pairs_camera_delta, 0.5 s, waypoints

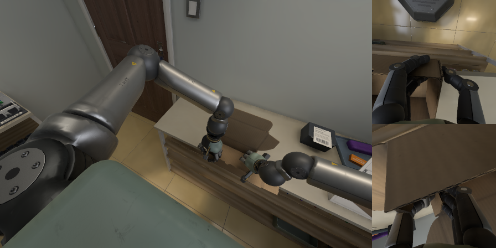R 313 175 661, 16 7 98, -76 -63 17, 0, tips 0 -6 141, 23 10 147, 0 7 147, -23 5 147. L 112 155 678, -3 67 75, -87 -39 32, 26, tips 0 19 143, 23 -17 145, 0 -25 145, -23 -18 145. Base. Head 30 50. Camera 1448, 0 -64 -77

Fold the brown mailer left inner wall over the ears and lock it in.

R: position x=+0 y=+8 z=+7 rotation rx=-1.0 ry=-0.2 rz=-0.3 thumb thumb_x=+0 thumb_y=+23 thumb_z=-13 index index_x=+0 index_y=-18 index_z=-8 middle middle_x=+0 middle_y=-20 middle_z=-10 ring ring_x=+0 ring_y=-17 ring_z=-9 | L: position x=-2 y=-1 z=+5 rotation rx=-0.5 ry=+0.1 rz=-0.6 grip=-24 thumb thumb_x=+0 thumb_y=-19 thumb_z=-6 index index_x=+0 index_y=+6 index_z=-1 middle middle_x=+0 middle_y=+5 middle_z=+0 ring ring_x=+0 ring_y=+11 ring_z=-3 | base forward=+0 left=+0 turn_left=+0.0
